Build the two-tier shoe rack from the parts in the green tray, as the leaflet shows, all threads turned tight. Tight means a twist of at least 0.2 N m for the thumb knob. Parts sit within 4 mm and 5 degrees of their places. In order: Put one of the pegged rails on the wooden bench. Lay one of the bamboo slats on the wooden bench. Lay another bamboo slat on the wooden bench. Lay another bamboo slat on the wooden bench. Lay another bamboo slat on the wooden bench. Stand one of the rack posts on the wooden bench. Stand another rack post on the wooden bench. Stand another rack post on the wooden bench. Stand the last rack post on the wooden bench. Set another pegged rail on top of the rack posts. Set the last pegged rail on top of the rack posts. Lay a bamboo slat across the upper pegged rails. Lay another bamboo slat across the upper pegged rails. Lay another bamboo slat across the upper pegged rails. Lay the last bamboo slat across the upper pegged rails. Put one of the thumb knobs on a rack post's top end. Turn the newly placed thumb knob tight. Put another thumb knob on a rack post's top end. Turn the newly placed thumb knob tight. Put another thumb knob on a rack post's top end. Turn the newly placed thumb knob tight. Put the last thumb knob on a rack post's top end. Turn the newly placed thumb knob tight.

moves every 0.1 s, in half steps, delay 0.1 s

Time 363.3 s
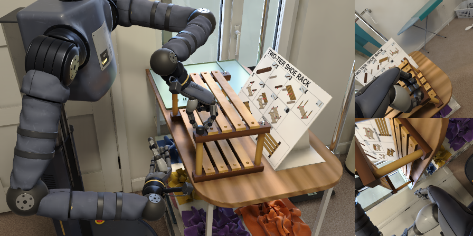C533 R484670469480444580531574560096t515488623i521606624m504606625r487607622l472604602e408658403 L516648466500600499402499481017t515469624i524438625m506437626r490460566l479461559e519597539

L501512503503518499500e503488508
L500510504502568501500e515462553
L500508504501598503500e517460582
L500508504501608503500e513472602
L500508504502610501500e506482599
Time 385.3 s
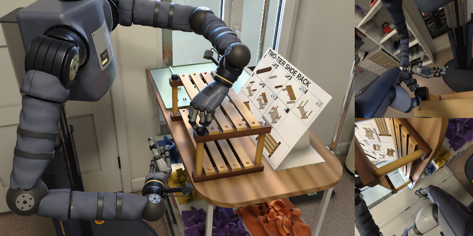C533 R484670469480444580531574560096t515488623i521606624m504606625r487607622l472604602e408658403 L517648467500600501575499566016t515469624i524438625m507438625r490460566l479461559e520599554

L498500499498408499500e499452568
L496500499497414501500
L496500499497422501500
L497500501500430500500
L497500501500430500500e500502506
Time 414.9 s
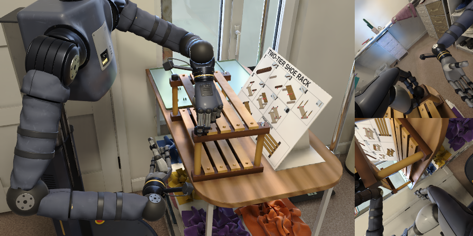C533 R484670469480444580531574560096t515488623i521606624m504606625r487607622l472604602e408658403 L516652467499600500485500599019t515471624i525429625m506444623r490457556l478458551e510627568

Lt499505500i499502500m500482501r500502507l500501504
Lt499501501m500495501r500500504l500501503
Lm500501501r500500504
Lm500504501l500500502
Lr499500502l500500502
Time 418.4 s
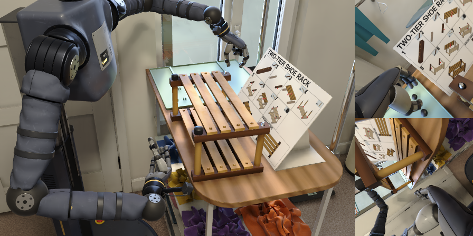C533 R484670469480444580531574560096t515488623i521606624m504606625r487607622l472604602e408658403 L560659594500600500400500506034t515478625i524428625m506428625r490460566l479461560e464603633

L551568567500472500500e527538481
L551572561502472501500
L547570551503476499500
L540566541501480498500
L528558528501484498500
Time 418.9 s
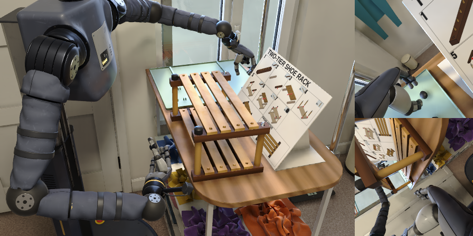C533 R484670469480444580531574560096t515488623i521606624m504606625r487607622l472604602e408658403 L573677610499600500402499482034t515478625i524428625m506428625r490460566l479461560e471613628

L517548517501488498500
L509530506
hold
L501500498
hold
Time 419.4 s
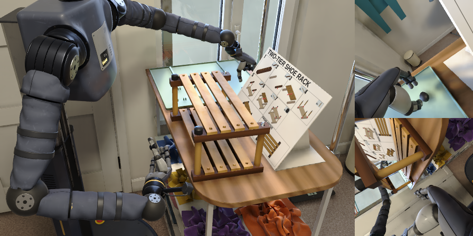C533 R484670469480444580531574560096t515488623i521606624m504606625r487607622l472604602e408658403 L576685614500600500403500475034t515478625i524428625m506428625r490460566l479461560e475619623

hold
hold
hold
L500498500
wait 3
L498518499
L497534497
L497540497
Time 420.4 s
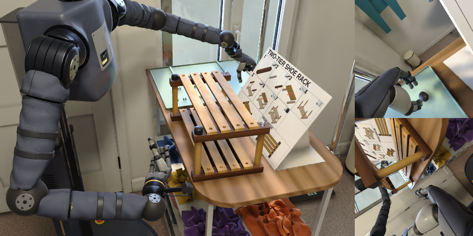C533 R484670469480444580531574560096t515488623i521606624m504606625r487607622l472604602e408658403 L576688614500600500403500475034t515478625i524428625m506428625r490460566l479461560e475619623

L500534500
L498530499
L498522499
L500512500
hold
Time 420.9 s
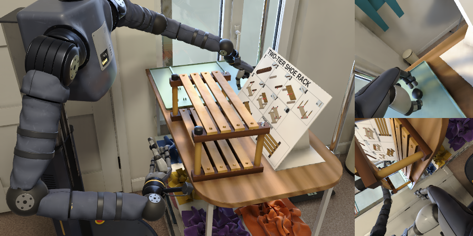C533 R484670469480444580531574560096t515488623i521606624m504606625r487607622l472604602e408658403 L576696613500600500403500475034t515478625i524428625m506428625r490460566l479461560e476623621

L500500500
Lt500494500i500504500m500504500
Li500505500m500505500
Lt500494500i500505500m500505500
Lt500494500i500505500m500505500
Li500505500m500505500
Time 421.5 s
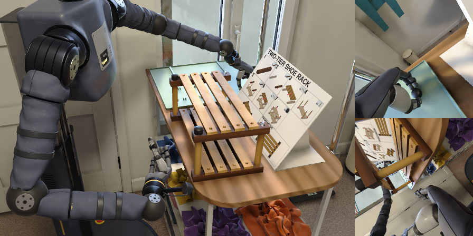C533 R484670469480444580531574560096t515488623i521606624m504606625r487607622l472604602e408658403 L576696613500600500403500475024t515472625i524433625m506433625r490460566l479461560e476624620

Lt500499500i500501500m500501500
Lt500492497i499503499m500503498r500500499l500500499
Lt501485495i499505498m500506497r500500497l500500497
L500498500t501481494i499508498m500509497
L500492500t501483495m500509497r500500497l501500497
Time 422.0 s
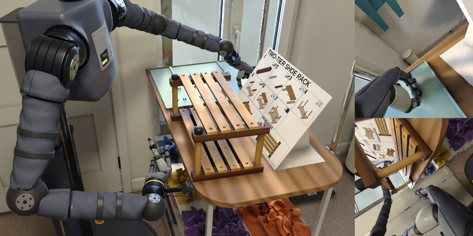C533 R484670469480444580531574560096t515488623i521606624m504606625r487607622l472604602e408658403 L576696614500600500403500475020t515470624i524435625m506434625r490460565l479461559e476624620

L500484500i499508498r500500497l501499497
L500474500r500500497
L501464498r500500497l500500498
L501456498r500500497l500500498
L498456499
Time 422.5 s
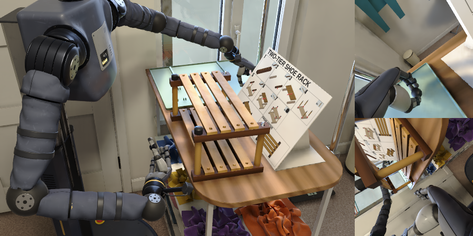C533 R484670469480444580531574560096t515488623i521606624m504606625r487607622l472604602e408658403 L576690613500600500403500475019t515469624i524435625m507434626r490460560l479460554e475621622

L500472500r500499497l500499498
L500490500
hold
hold
L492480488502498501500t502484495r500499499l500499499
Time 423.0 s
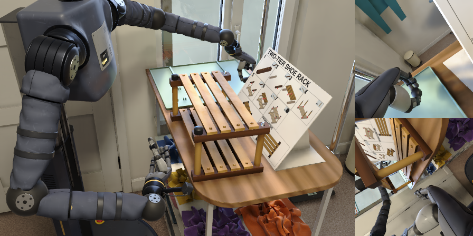C533 R484670469480444580531574560096t515488623i521606624m504606625r487607622l472604602e408658403 L576684613500600500403500475019t515469624i524435625m507434626r490459557l478459552e474619624

L481456471
L470438456500498500500
L462430444i498508497r499498499e483466521
L458426436499498502500e486466518
L457424434499496502500e490472513
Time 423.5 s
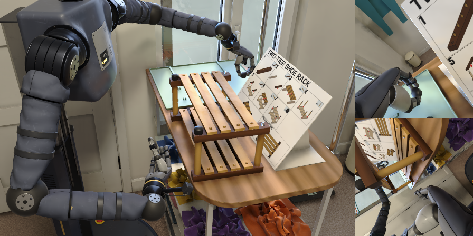C533 R484670469479444580531574560096t515488623i521606624m504606625r487607622l472604602e408658403 L570673605500600500404500473019t516469624i524436625m507435626r490458556l478458551e471614627

L456426431499496502500e496476509
L456426431500496500500e503484503
L456426431499494502500
L455424433499492502500
L456430431499488502500
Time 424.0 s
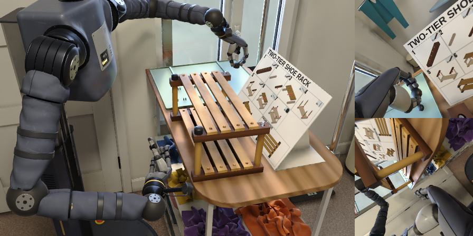C533 R484670469479444580531574560096t515488623i521606624m504606625r487607622l472604602e408658403 L558652587500600500405501469019t516469624i523435625m507435626r490457555l478458551e470608629

L457442429499486502500
L460466433499488502500
L466492439499490502500
L477516461
L488530480
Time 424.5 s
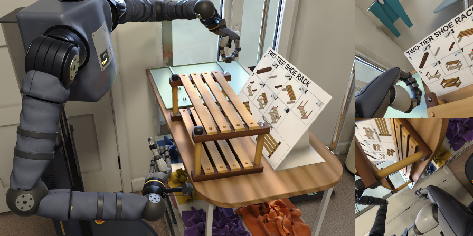C533 R484670469480444580531574560096t515488623i521606624m504606625r487607622l472604602e408658403 L547641569500600500409500459019t516469624i523435625m507435626r490457555l478458551e479612624

L494524493
hold
L500500500
Lt501484495i499508498m499510496
Le501492503
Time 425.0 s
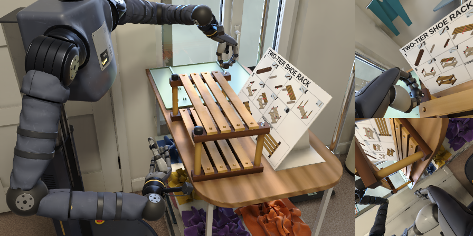C533 R484670469480444580531574560096t515488623i521606624m504606625r487607622l472604602e408658403 L545645567500600500409500459019t516469624i523435625m507435626r490457555l478458551e479614623

Le504472506
Le505460509
Le505456509
L500500500e502456512
Le503458508
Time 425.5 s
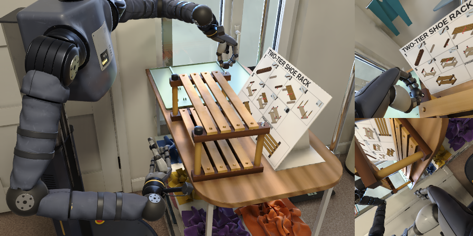C533 R484670469480444580531574560096t515488623i521606624m504606625r487607622l472604602e408658403 L545645567500600500409500459019t516469624i524435625m506435625r490457555l478458551e480607625

Le505458504
Le502464505
Le504464501
Le504462501
Le504460501
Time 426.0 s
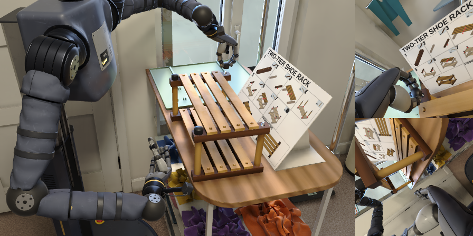C533 R484670469480444580531574560096t515488623i521606624m504606625r487607622l472604602e408658403 L545645567500600500409500458019t516469624i524435625m506435625r490457555l478458551e481596626

Le504464500
Le504466500
Re501496503 Le505464498
Le504464495
Le505462493
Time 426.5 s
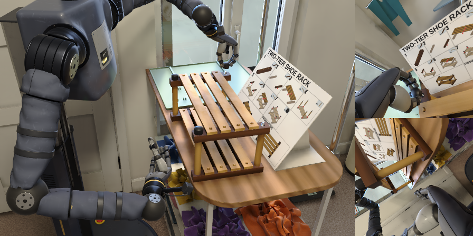C533 R484670469479444580531574560096t515488623i521606624m504606625r487607622l472604602e408657404 L545645567499600500409499459019t516469624i524435625m506435625r490457555l478458551e482586626

Le506458491
Le506464491
hold
Lt500484495m500509496
hold
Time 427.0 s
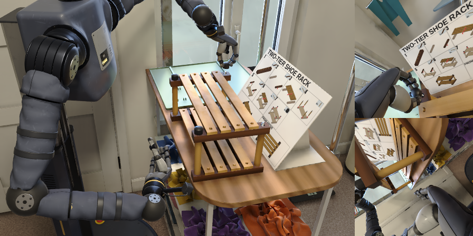C533 R484670469480444580531574560096t515488623i521606624m504606625r487607622l472604602e408658403 L545645567500600500409499459019t516469624i524435625m506435625r490457555l478458551e483578625

hold
L498510499501500498500
L498518499
L498518499
L500512500
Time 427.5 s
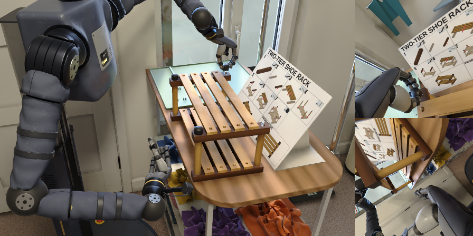C533 R484670469480444580531574560096t515488623i521606624m504606625r487607622l472604602e408658403 L545647567500600500409500459019t515469624i524436625m506435625r490457555l478458551e483578625

L500512500e503496497
L500512500
L500508500
hold
hold
